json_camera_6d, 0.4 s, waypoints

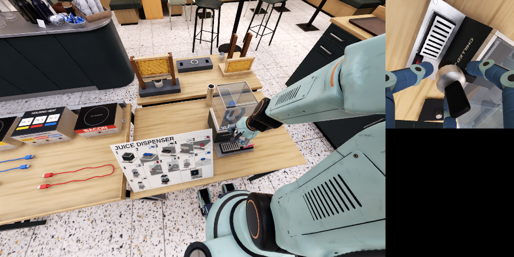R 220 27 625, -4 29 96, -15 -95 28, 49, tips 0 -32 146, 29 16 146, -28 17 146. Base. Camera 739, 0 -51 -86
{"arm": {"position": [0.220, 0.027, 0.625], "rotation": [-0.988, 0.131, -0.082, -0.149, -0.948, 0.281], "gripper": 0.049, "thumb": [0.000, -0.032, 0.146], "index": [0.029, 0.016, 0.146], "middle": [-0.028, 0.017, 0.146]}, "base": [0.000, 0.000, 0.000]}

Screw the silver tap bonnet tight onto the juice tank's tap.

{"arm": {"position": [0.220, 0.026, 0.625], "rotation": [-0.951, 0.281, -0.131, -0.308, -0.907, 0.288], "gripper": 0.041, "thumb": [0.000, -0.028, 0.146], "index": [0.024, 0.014, 0.146], "middle": [-0.024, 0.015, 0.146]}, "base": [0.000, 0.000, 0.000]}
